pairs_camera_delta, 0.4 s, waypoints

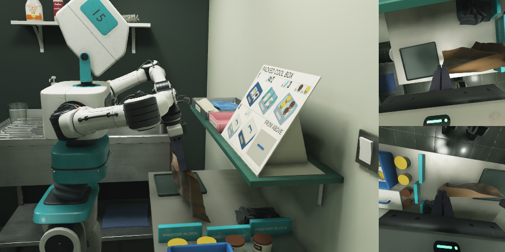R -25 147 1286, 19 94 27, -14 -25 96, 2. L -54 96 1492, 20 95 26, 14 23 -96, 2. Base. Camera 673, 1 -97 -24

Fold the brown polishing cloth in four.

R: position x=-1 y=-49 z=-29 rotation rx=-1.5 ry=-1.1 rz=+5.9 grip=-2 | L: position x=-2 y=-50 z=-26 rotation rx=-0.8 ry=-1.4 rz=+5.8 grip=-2 | base forward=+0 left=+0 turn_left=+0.0
